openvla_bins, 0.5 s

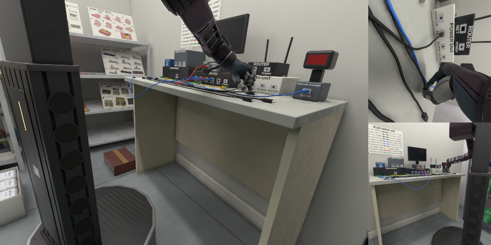R 228 -111 598, 33 91 -25, 81 -13 58, 1, tips 13 30 103, 13 50 104, 6 37 56, -8 33 50, -18 33 45. Base. Camera 939, 6 -95 -31

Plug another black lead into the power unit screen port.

137 100 132 132 72 106 0 128 130 127 129 126 127 128 129 127 127 129 126 128 129 127 128 128 128
